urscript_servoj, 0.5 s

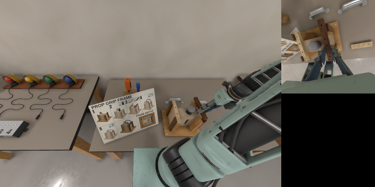R joints 63 17 13 121 13 47 -61, 311 -252 968, 12 21 -97, 3 -98 -20, 21. Torso joints 370. Base. Head 0 50. Camera -3 135 1501, 64 0 -77, 0 -100 0
servoj([1.0965, 0.3042, 0.2229, 2.1173, 0.2208, 0.8238, -1.0599])
rq_move(216)
set_torso([0.370])
set_base([0.000, 0.000, 0.0000])
set_head([-0.0009, 0.8743])

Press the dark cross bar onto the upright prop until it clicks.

servoj([1.0866, 0.2825, 0.2205, 2.1518, 0.2143, 0.7852, -1.0438])
rq_move(254)
set_base([0.000, 0.000, -0.0001])
